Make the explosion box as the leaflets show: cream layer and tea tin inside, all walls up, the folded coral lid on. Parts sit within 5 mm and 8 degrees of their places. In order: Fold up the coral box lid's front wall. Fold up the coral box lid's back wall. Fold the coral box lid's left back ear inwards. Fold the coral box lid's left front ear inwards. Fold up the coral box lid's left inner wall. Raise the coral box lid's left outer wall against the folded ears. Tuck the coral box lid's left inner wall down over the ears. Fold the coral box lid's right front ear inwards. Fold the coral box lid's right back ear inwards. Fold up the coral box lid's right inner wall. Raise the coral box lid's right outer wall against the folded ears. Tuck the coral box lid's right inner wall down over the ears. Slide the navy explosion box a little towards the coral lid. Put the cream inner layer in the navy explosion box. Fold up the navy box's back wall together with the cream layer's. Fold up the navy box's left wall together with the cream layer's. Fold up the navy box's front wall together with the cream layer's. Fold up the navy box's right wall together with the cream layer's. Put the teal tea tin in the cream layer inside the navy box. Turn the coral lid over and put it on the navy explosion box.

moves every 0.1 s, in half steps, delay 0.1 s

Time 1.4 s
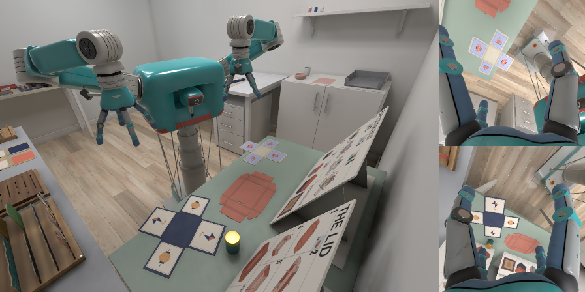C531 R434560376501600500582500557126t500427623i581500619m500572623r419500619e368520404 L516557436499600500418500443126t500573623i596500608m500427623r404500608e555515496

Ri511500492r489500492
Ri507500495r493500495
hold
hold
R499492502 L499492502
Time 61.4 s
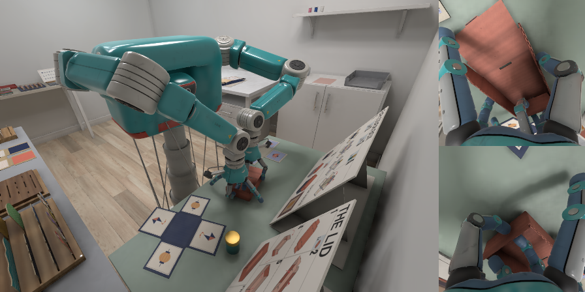C531 R508625377500600500549500587009t500488609i591500613m500511608r409500613e460524351 L519621395496599487596500473089t500554624i592500612m500451623r409500613e570546452

R498502499t500503499i495500504m500494498r506500504 Lt500499500i501500500m500501500r501500500
Rt500504498i496500503m500493497 Lt500501500m500499500r502500502
Rt500505498i494500504 Lt500502500m500497500
Ri494500503m500492496r504500502 Lt500504500m500496500r503500502
Ri494500503r505500503 Lt500506500i501500499m500491500r499500500
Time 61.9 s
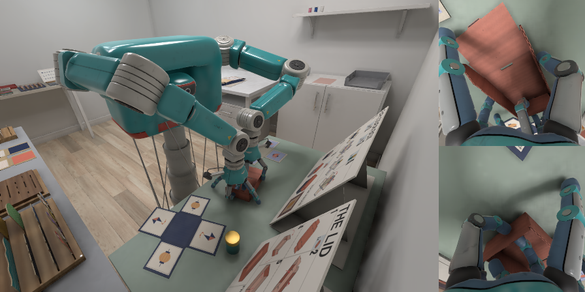C531 R507625376500600500549500587007t500489609i584500618m500510609r416500618e460524351 L519621395496599487596500473092t500555623i592500612m500450623r409500613e570546452

Ri494500503r505500503 Lt500507500i502500498m500490500r497500497
Rt500505498i495500503m500492495r505500502 Lt500504500i503500498r494500496
Li503500497r495500496
hold
Rm500491495r504500502 Li501500499m500499500
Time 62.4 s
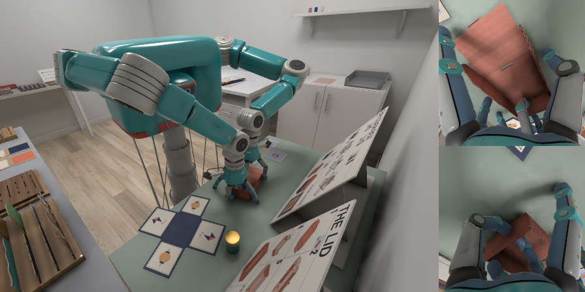C531 R507625376500600500549500587007t500490609i579500620m500510609r421500620e460524351 L519621395496599487596500473108t500561623i595500610m500439624r405500609e570546452

hold
hold
hold
hold
hold
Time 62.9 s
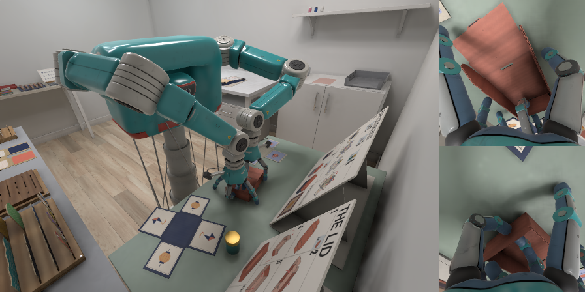C531 R507625376500600500549500587006t500490609i579500621m500509610r421500620e460524351 L519621395496599487596500473109t500562623i596500609m500439624r404500609e570546452

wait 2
Rt500506497i498500501m500489492 L501498496506500500500t500501500m500499500
Rt500508495m500486489 L504498493511500499500
R500502500m500486488 L503498497514500496500
Rt500509495m500485488 L500498503515500494500
L500498506515500494500
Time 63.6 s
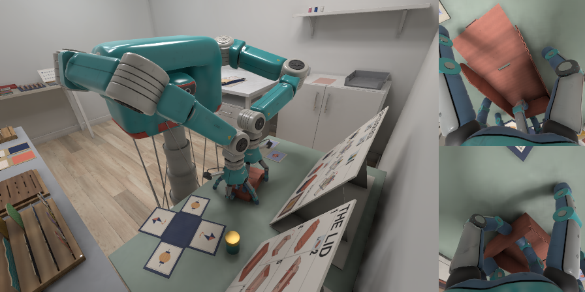C531 R507625376500600500549500587005t500491609i579500620m500509610r421500620e460524351 L520621395498600495596500473111t500563623i596500609m500438624r404500608e567545448

Rm500484487 L503498505514500496500r500500499
L503500505510500498500r502500502
L500500506507500498500
Lr503500503
Lr504500504
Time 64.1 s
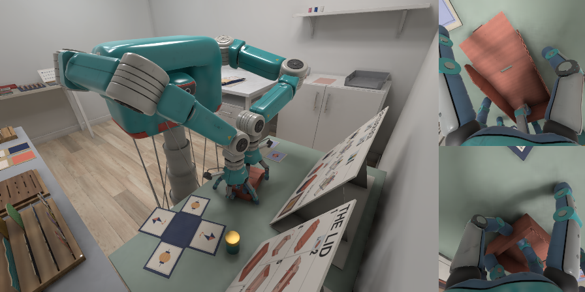C531 R508625376500600500549500587002t500492609i579500620m500508610r422500620e460524351 L521621396501600503596500473111t500563623i596500609m500438624r400500604e566544446

L500500500
Lr504500504
L499500502502500501500
L498500499496500502500r504500504
L497500497490500502500r504500504
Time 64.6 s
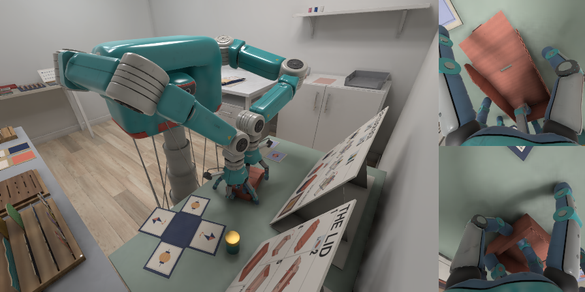C531 R508625376500600500549500587002t500492609i579500620m500508610r422500620e460524351 L520621395500600502596500473111t500563623i596500609m500438624r402500606e566544446

Rt500508495m500484486 L497500500489500504500r504500503
L499498502490500502500
L502498501497500500500r504500503
L500498503504500498500
L502498504511500496500r501500501
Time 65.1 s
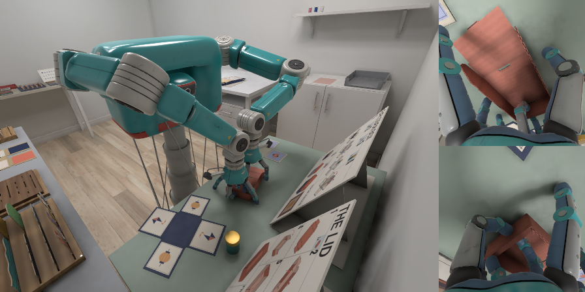C531 R508625376500600500549500587002t500493609i579500620m500508610r422500620e460524351 L520621395499600496596500473111t500563623i596500609m500438624r405500609e568545448

L502500507517500496500r501500501
L504506508513500497500
L505512509r503500503
L505512509504498498500r504500504
L502510507
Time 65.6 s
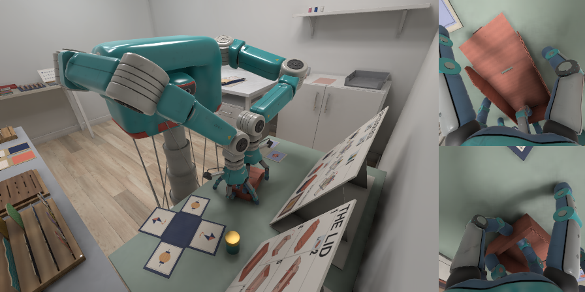C531 R508625376500600500549500587002t500493609i579500620m500508610r422500620e460524351 L521622397501600502596500473111t500563623i596500609m500438624r398500602e567545447

Lr507500507
L502506504r508500508
Lr509500509
Lr510500510
Rt500506497m500485487 L503506505r511500511
Rt500504498m500488490r503500502 L505512507r512500512
Rt500502500m500490492 L507516511r514500513
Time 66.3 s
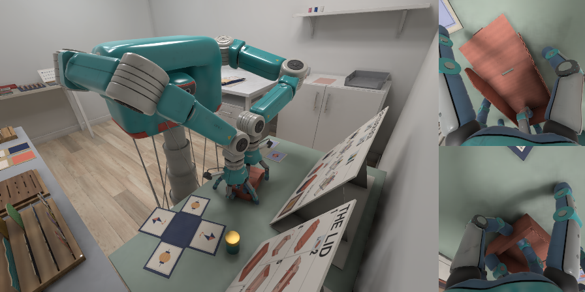C531 R508625376500600500549500587002t500493609i579500620m500508610r422500621e460524351 L521622397500600502596500473111t500563623i596500609m500438624r397500601e567545447

Rt500501500m500492493 L507518514510498498500r515500514
Rt500500501m500493494r502500501 L507518514r516500515
Rm500494495r501500500 Lr519500517
Rt500500501i499500500 L507516511r521500518
Rt500500501m500495496r500500499 Lr522500519
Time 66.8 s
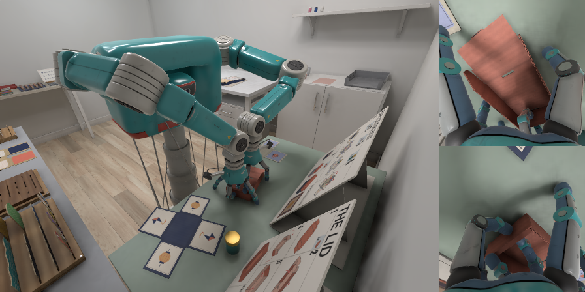C531 R508625376501600500549500587002t500492610i579500620m500508610r421500620e460524351 L521623397500600500596500472111t500563623i596500609m500438624r396500600e567545448

Ri501500499m500496497r498500499 L505514509r524500520
Ri503500499r497500499 L503506505r525500520
Ri502500499m500497498r499500499 L499496502510498498500r527500521
Ri499500500m500499499r501500500 L497492497503498500500r528500521
R499498502t500499500i499500500m500501500r502500501 L497492497497498500500r527500519
R500496500t500498500i498500501m500502500 L498496499490498502500r525500515
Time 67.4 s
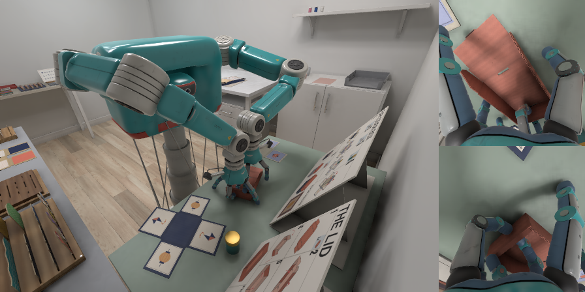C531 R507625376500600500549500587004t500492611i581500619m500509610r419500619e460524351 L521621396499600498596500473111t500563623i596500609m500438623r406500610e568545448

R498494499t500496500m500503500 L499500502483500504500r522500512
Rt500496500m500503500 L500502503489500504500m500501500r520500510
R500496500m500501499 Lm500502500r515500507
Lm500503500r512500506
Rm500500498 Lr510500505
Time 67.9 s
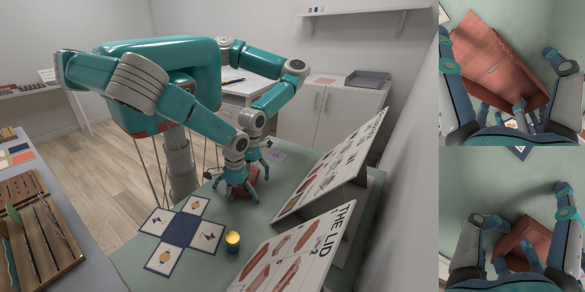C531 R507625376500600500549500587013t500487611i579500620m500514611r420500620e460524350 L520620395496599488596500473114t500563623i596500609m500436623r418500618e570545452

Lr506500504
Rm500499498 Lm500503501r506500503
Lm500503501r504500503
Rm500498499 Lr503500502
Lm500504501r501500501
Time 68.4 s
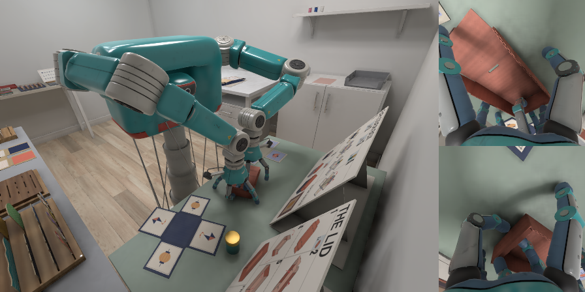C531 R508625376500600500549500587014t500487611i579500620m500514610r421500620e460524351 L520621395496599488596500473113t500563623i596500609m500437623r416500618e570545452

Lr499500500
Rm500498499 Lr499500499
Lr498500498
Rm500498499 Lm500501500r498500498
R499498502500496500500i517500489m500499500r483500489 Lm500500499r498500498
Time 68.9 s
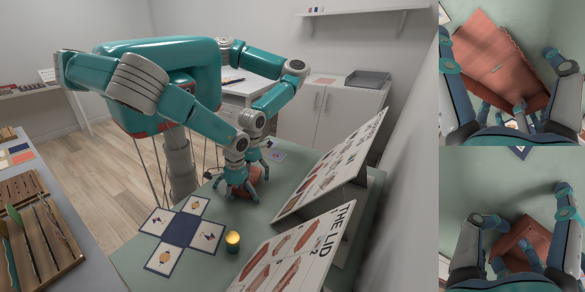C531 R508625376500600500549500587013t500487611i579500620m500514610r421500620e460524351 L520621395496599489596501473110t500563623i596500609m500439624r411500615e570546452

R500500503500486500500t500503498i515500490m500497498r485500490 Lm500499500r494500495
R502500504500480500500t500506496i507500495m500493496r492500495 Lm500498500r494500495
R500502506t500508495i496500503m500490494r504500503 Lr495500496
R500502506t500505497m500492495r505500504 L497496503498498499500r497500498
Rt500504499i494500504m500493497r505500504 L496490507496492502500r500500501
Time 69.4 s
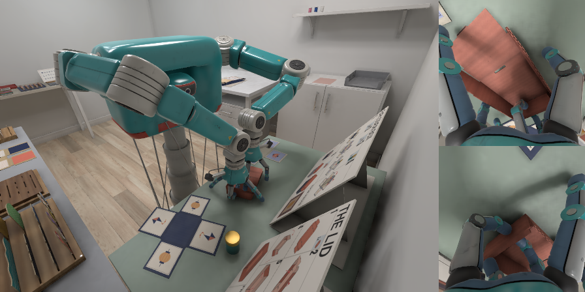C531 R508625377500600500540500592004t500492608i589500614m500509608r410500614e460525351 L521621395497599489596500473112t500563623i596500609m500437623r406500610e570546452

Ri494500504r506500504 L495486509493486502500r499500499
Ri494500503m500493496r504500503 L495486509494484500500r498500499
Rt500505498i494500503m500492495 L496488507494490500500
R495498503500506500500i494500503r502500501 L499492504496500502500r496500497
R491500505499512502500i494500503r501500501 L503494503497508500500r499500499
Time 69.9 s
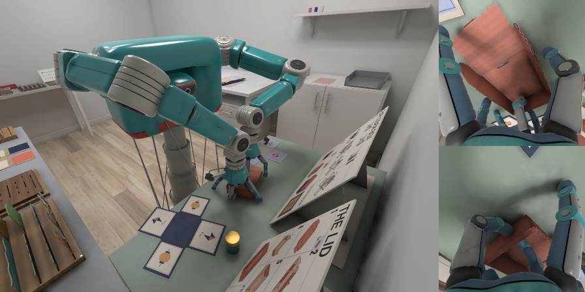C531 R508625377501600500540500591002t500493609i581500619m500508609r414500617e460524351 L519619397497599485598500482112t500563623i596500609m500437623r406500611e571546455

R489500507499516502500m500491494 L507496501498514499500r498500498
R491500508500518500500t500505497r503500501 L506496500500516500500r496500497
R489500509500518500500m500490493r502500501 L506496500500516500500r495500495
R489500509500518500500r502500501 L504496498497516500500r495500495
R494502508500514500500r505500503 L503496500497512500500r493500493
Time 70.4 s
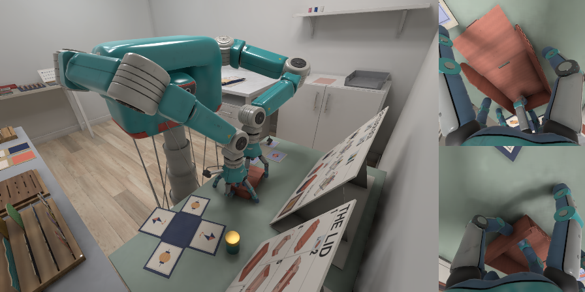C531 R506625379500600500554500584002t500493610i577500621m500508609r416500618e460523351 L521619397495599485595500468112t500563623i596500609m500437623r406500610e572544455

R495500506500508500500 L502496501500506500500
R496500505
Lr495500495
Lr495500495
Lr495500494
L498496499t500498500m500503500r498500498
L497500497t500494501i498500502m500509501r501500501
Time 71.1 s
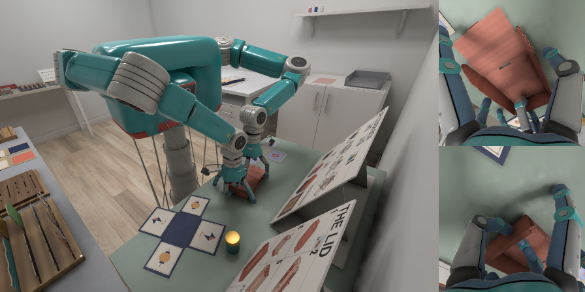C531 R506625379499600500558500582002t500493610i577500621m500508610r418500619e460523351 L521619397494599486593500463112t500562623i596500609m500437623r404500609e572544455

R497500503t500503498m500494495r502500501 L495504496t500499500i501500500m500501500r499500499
R497498503t500501500i499500500m500499500r501500500e505492507 L496506499500498500500m500499500
R499496504t500499500i501500500m500501500r501500500e503490505 L496506499
Rt500497500i501500500m500503500r500500501 Lr498500498
R499496502
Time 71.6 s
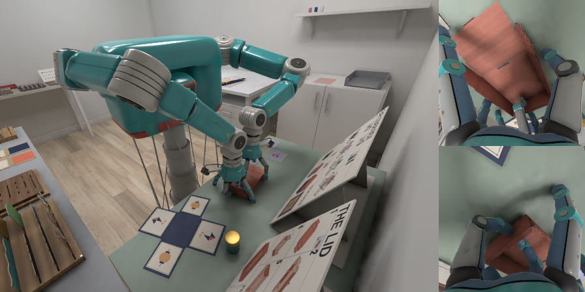C531 R506625380499600500558500582005t500492610i577500621m500510610r419500619e461522352 L520621396495599486593500464108t500561623i595500609m500440624r405500610e571545454

Ri499500500
Rt500499499r500500499 Lt500494500m500504500r499500499
Rr499500499
Rm500500499r499500499 L499498502
Rr501500500 Lm500504500
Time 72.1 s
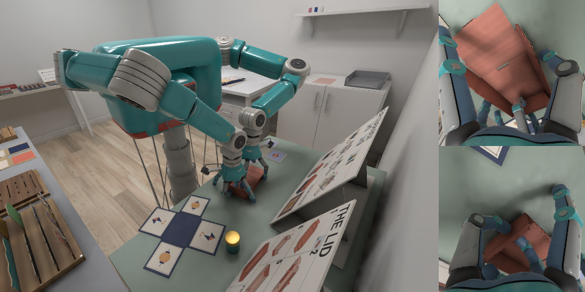C531 R506625380499600500558500582010t500488610i576500621m500512610r417500618e461522352 L520621396494599486593500464100t500556623i595500610m500442623r406500610e571545454

Rr501500501 Lt500499500m500504500
Lt500502500m500499500
Lt500497501i501500499m500506501r499500499
Rt500501500 Lt500492500i498500502m500515500r501500501
Lt500485500i495500504m500523499r504500503
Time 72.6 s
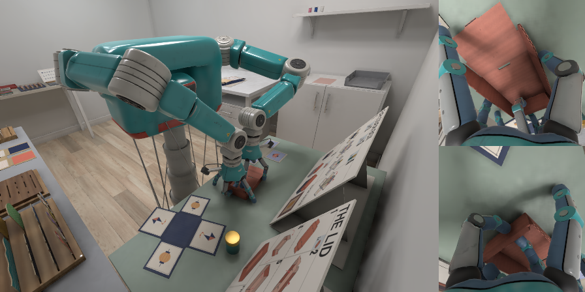C531 R506625380499600500558500582011t500488610i576500621m500512609r417500619e461522352 L520621396494599486593500464097t500555624i595500610m500445624r406500611e571545454

Rm500499500 Li493500505m500519499r506500505
Rt500501499 Lt500486499i494500505m500517498r506500505
Lt500489499i494500504m500514498r505500504
R499498502 Lt500492499i494500504m500510499r504500503
Lt500495500m500507500
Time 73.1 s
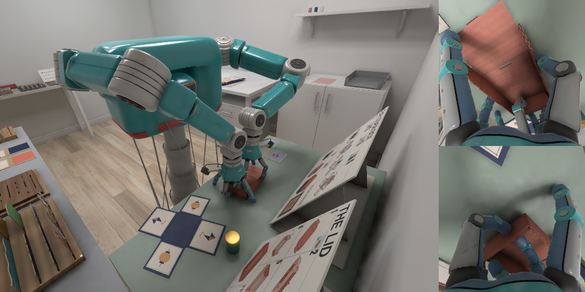C531 R506625380499600500558500582010t500489610i576500621m500512610r418500619e461522352 L520621396494599486593500464086t500550623i586500616m500451623r413500616e571545454

Rm500499500 Lt500497500i497500502m500505500r501500500
Lt500498500i499500500m500503500r498500499
Rt500501500i519500488m500498500r487500490 Lt500499500i502500499m500502500r496500497
R499500502t500503499i516500491m500494497r490500493 Lt500499500i504500497m500502500r494500495
Rt500506497i507500496m500491494r496500497 Li505500496m500501500r493500495
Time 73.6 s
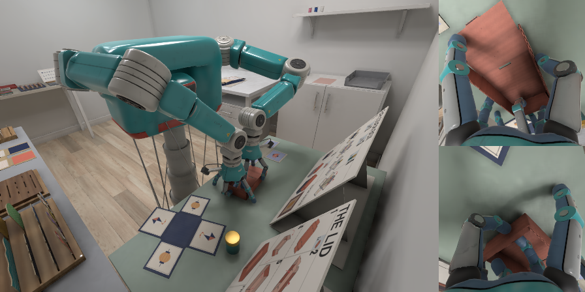C531 R506625380499600500558500582009t500489610i585500617m500511610r413500616e461522352 L520621396494599486593500464088t500551623i584500618m500450623r414500617e571545454

R497500500t500506496i495500503r504500503 Lt500499500i505500496r493500495
R500500500t500506496i495500504m500492495 Lt500499500i506500496
Rt500505498i494500504r506500504 Lt500501500i505500497m500501500r496500496
R499498502i494500503 Li504500497r497500497
Rt500505498i497500502r504500502 Lr497500497
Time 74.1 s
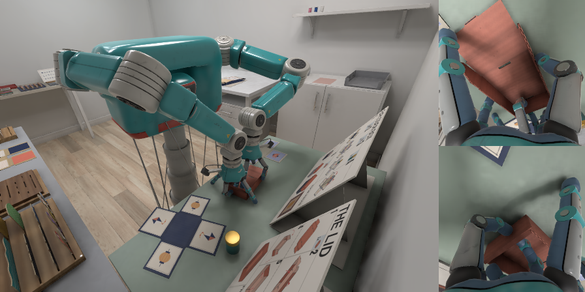C531 R506625379499600500558500582002t500492609i584500618m500508609r415500617e461523352 L520621396494599486593500464089t500552623i592500612m500449623r409500613e571545454

Ri497500502m500492495r504500502 Li502500498
Rt500505497i496500502r504500502
Ri498500501m500491494r505500503 Lm500499500
Lt500503500i504500496m500496500r495500496
Ri498500501r505500503 Lt500507500i505500496m500492500
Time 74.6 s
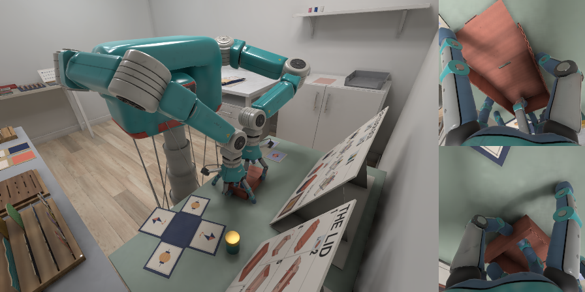C531 R506625379500600500558500582002t500493609i581500620m500508609r418500619e461523352 L520621396494599486593500464091t500553623i592500613m500448623r409500613e571545454

Lt500509500m500490500r495500496
Rt500506497r503500502 Lr497500497
Lt500503500
hold
Ri497500501r501500500
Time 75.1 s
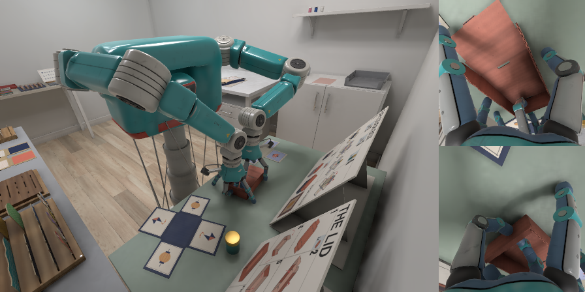C531 R506625379500600500558500582002t500493610i580500620m500508610r418500619e461522352 L520621396494599486593500464109t500562623i596500609m500438623r407500611e571545454

Lr498500498
Lr498500498
Ri496500502m500490493r504500502
Lr498500498
Lr498500498
Rr505500502
Lr498500498
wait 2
Rt500507495m500488492r504500502 L500498503507500498500t500501500m500499500
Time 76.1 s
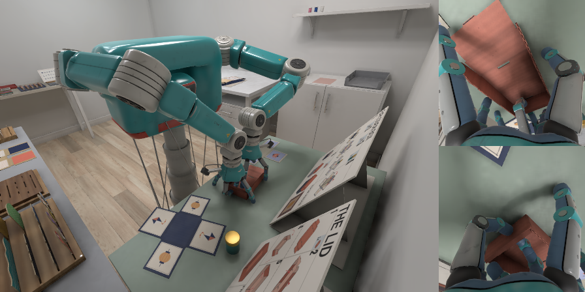C531 R506625379500600500558500582002t500493610i578500621m500508610r420500620e461522352 L520621396494599486593500464110t500562623i596500609m500438623r410500614e571545454

Rt500509493m500485488 L502498501512500495500
L500498500515500494500
Rt500510492m500484487 L500498503515500494500
L500498506515500494500r496500496
L503500505515500494500r496500496
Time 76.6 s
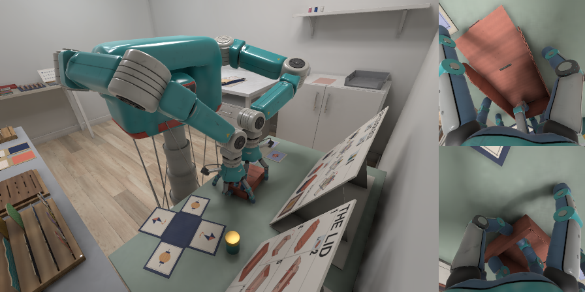C531 R506625379500600500558500582002t500493610i578500621m500508610r421500620e461522352 L521620397499600498593500464111t500563623i596500609m500438623r408500612e568543448

L502500504511500496500r496500496
L500502503507500498500r496500496
L500502503r496500496
Lr496500496
Lr496500496
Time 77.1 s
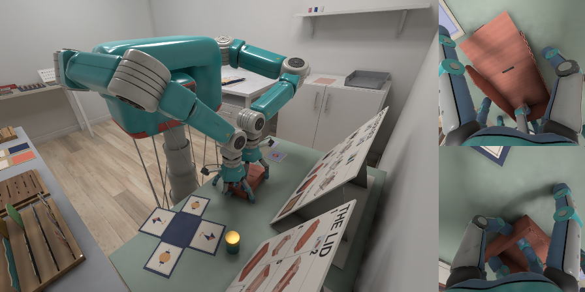C531 R506625379500600500558500582002t500493610i578500621m500508610r421500620e460522352 L521620398500600502593500464112t500563623i596500609m500438623r405500609e568543447

Lr496500496
Lr496500496
L497502497497500500500r495500494
L495500493490500502500r497500496e505498507
R499502502500500500500 L495500496485500506500r497500496
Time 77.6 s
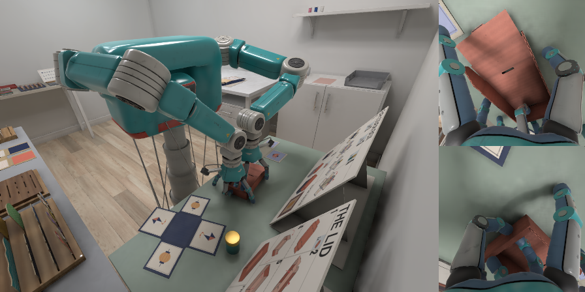C531 R506625379500600500558500582002t500493610i578500621m500508610r421500620e460522352 L521621397499600499593500464112t500563623i596500609m500438623r403500608e568543448

L497498500484500507500r497500496
L500498503r499500499
R499502502 L503498503500500500500
L502498501508500496500
L500498503511500496500r499500499
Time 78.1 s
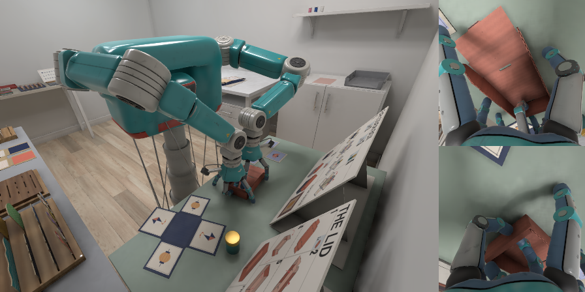C531 R506625379500600500558500582002t500493610i578500621m500508610r421500620e461522352 L521621397497600494593500464112t500563623i596500609m500438623r404500608e570543451

L500498506512500495500
L502498507515500494500r499500499
L504504508512500495500r501500501
L504510508r501500501
L505512507504500498500
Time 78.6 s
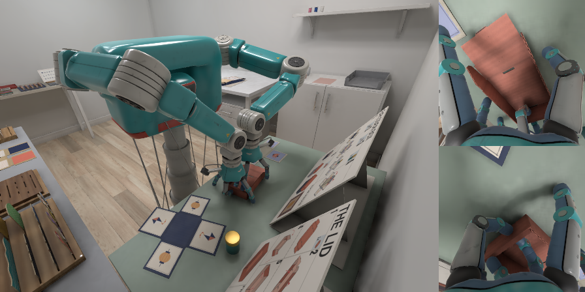C531 R506625379500600500558500582002t500493610i578500621m500508610r421500620e460522352 L522621398501600502593500464112t500563623i596500609m500438623r400500605e568543448

L502510504r504500504
hold
Lr505500505
Lr506500505
hold
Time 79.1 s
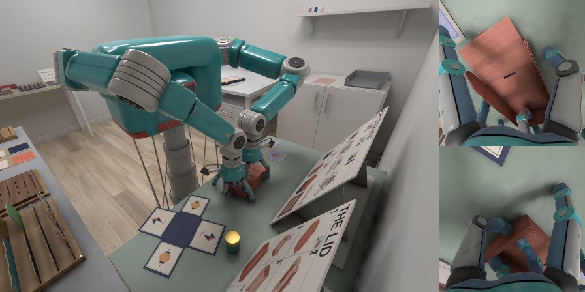C531 R506625379500600500558500582002t500493610i578500621m500508610r421500620e460522352 L522622399501600502593500464112t500563623i596500609m500438623r400500605e568543448

Lr506500505
L496498499503500500500r506500505
L494492495500500500500r506500505
L492494494493500502500r505500503
L493496496485502506500r506500504
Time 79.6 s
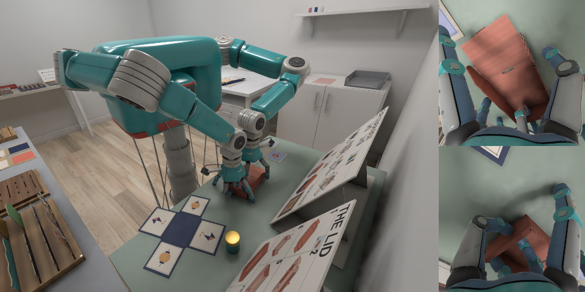C531 R506625379500600500558500582002t500493610i578500621m500508610r421500620e460522352 L521621397499600498594500465112t500563623i596500609m500438623r409500613e569543449

L495498496481502507500r501500500
L495498493484500507500r498500498
L495496496492500504500r495500496
L498496499497500500500
Lr495500496
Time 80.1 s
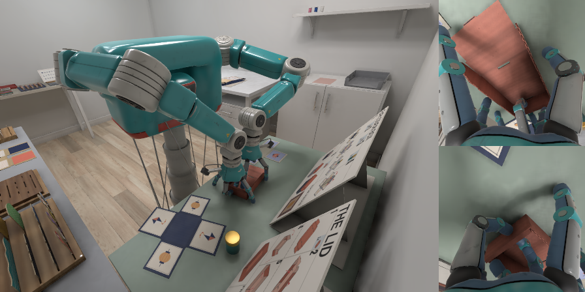C531 R506625379500600500558500582002t500493610i578500621m500508610r421500620e461522352 L520621396495599487593500464112t500563623i596500609m500438623r412500615e571544453

hold
L499498502r495500496
hold
Lr496500497
L498498499503502500500r497500497
L497498497504502498500r497500497
Lr497500497
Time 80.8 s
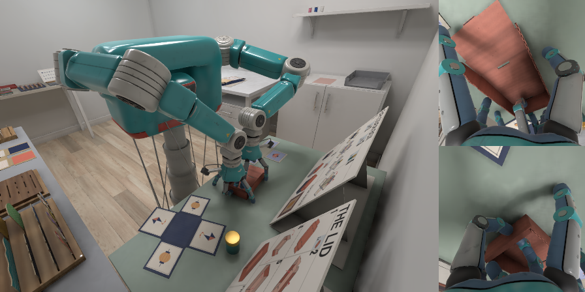C531 R506625379500600500558500582002t500493610i578500621m500508610r421500620e461522352 L520621396495599488593500464112t500563623i596500609m500438623r409500613e570544452

L500498500
hold
hold
L502498501504500498500
L500498503510500498500
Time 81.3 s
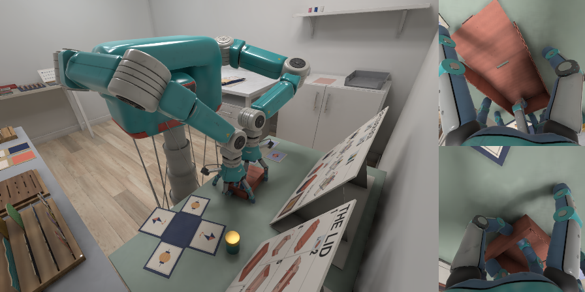C531 R506625379500600500558500582002t500493610i578500621m500508610r421500620e461522352 L520621396496599490593500464112t500563623i596500609m500438623r409500613e570544451

L500496503512500495500
L500496503512500495500
L502500504515500494500r496500496
L503502505515500494500r496500496
Lr496500497
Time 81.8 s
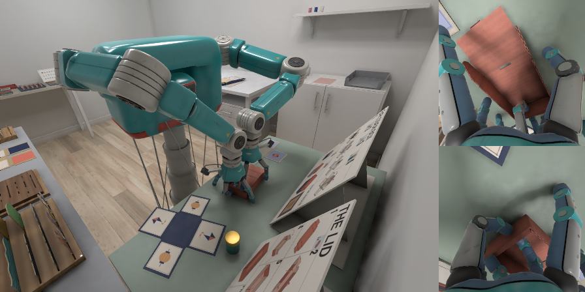C531 R506625379500600500558500582002t500493610i578500621m500508610r421500620e461522352 L521620397500600501593500463112t500563623i596500609m500438623r404500609e567542446

Lr497500497
L502502504504500498500r497500497
hold
hold
Lr499500498
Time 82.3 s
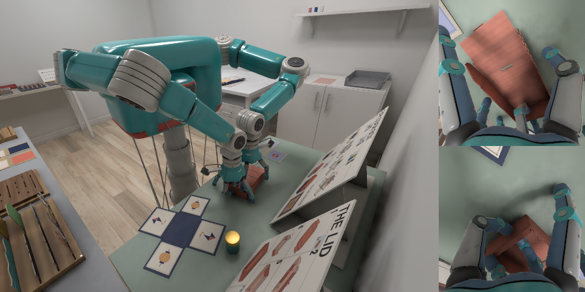C531 R506625379500600500558500582002t500493610i578500621m500508610r421500620e461522352 L521620397501600503593500463112t500563623i596500609m500438623r401500606e567542446

Rt500509493m500486489r504500502
Rt500508494m500488490 L500500503r500500499
Rt500507495m500489492 L503502505
Rt500506496m500490493 L505504507r500500499
Rt500505496m500491494 L505506507r501500500
Rm500492494 L505506507r502500501
Rt500505497m500492495 L503506505r503500502
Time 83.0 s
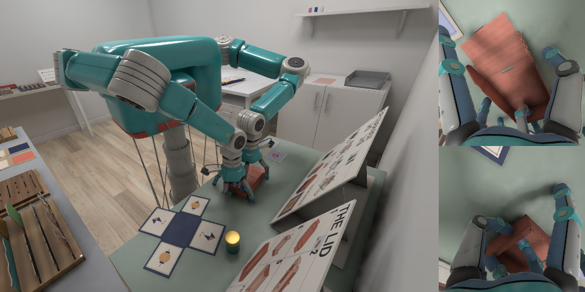C531 R506625379500600500558500582002t500493610i578500621m500508610r421500620e461522352 L521621398501600502593500463112t500563623i596500609m500438623r399500604e568543447

Rt500504497m500493495 L503506505504498498500r504500503
Lr504500503
Lr505500503
Lr505500503
Lr505500504
Lr505500504
